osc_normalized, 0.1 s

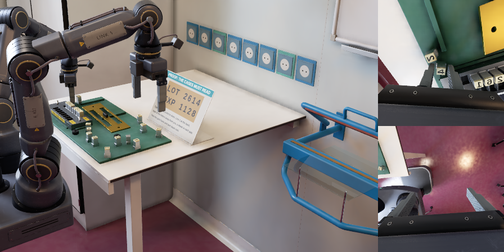R 295 -421 338, 0 0 -100, 0 -100 0, 110. L 439 428 42, 0 0 -100, -42 -91 0, 28. Base. Camera -364 -1476 818, 55 73 -41, 80 -60 1

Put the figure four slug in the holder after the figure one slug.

[0.000, 0.000, 0.000, 0.000, 0.000, 0.000, -1.00, 0.000, -0.001, -0.003, 0.000, 0.000, 0.000, 0.49, 0.000, 0.000, 0.000]
